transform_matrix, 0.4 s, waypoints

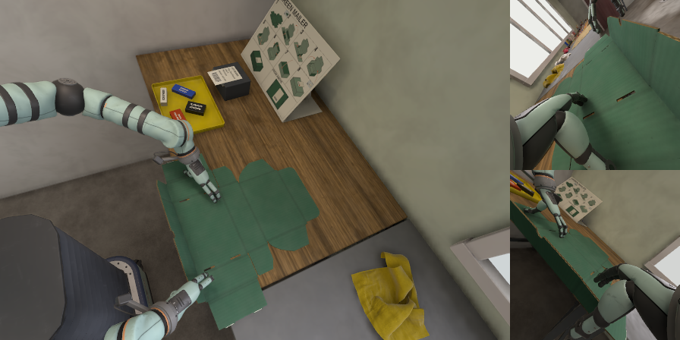R 431 -151 828, 17 18 -97, 96 20 21, 76, tips 12 -5 105, 18 83 105, 4 84 105. L 546 131 778, 1 -1 -100, -41 91 -1, 81, tips 12 31 89, 17 -110 90, 4 -112 90. Base. Camera 446 -250 1557, 32 42 -85, 90 -41 14
right matrix: -0.231 0.957 0.174 0.431 0.964 0.200 0.178 -0.151 0.135 0.209 -0.969 0.828; gripper: 0.076; thumb: 0.012 -0.005 0.105; index: 0.018 0.083 0.105; middle: 0.004 0.084 0.105
left matrix: -0.913 -0.407 0.010 0.546 -0.407 0.913 -0.008 0.131 -0.006 -0.012 -1.000 0.778; gripper: 0.081; thumb: 0.012 0.031 0.089; index: 0.017 -0.110 0.090; middle: 0.004 -0.112 0.090
base: 0.000 0.000 0.000

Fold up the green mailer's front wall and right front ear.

right matrix: -0.230 0.958 0.173 0.437 0.964 0.200 0.177 -0.150 0.135 0.208 -0.969 0.827; thumb: 0.012 -0.004 0.104
left matrix: -0.917 -0.399 -0.014 0.543 -0.399 0.916 0.027 0.134 0.002 0.030 -1.000 0.768; thumb: 0.012 0.030 0.090; index: 0.017 -0.110 0.089; middle: 0.006 -0.090 0.099
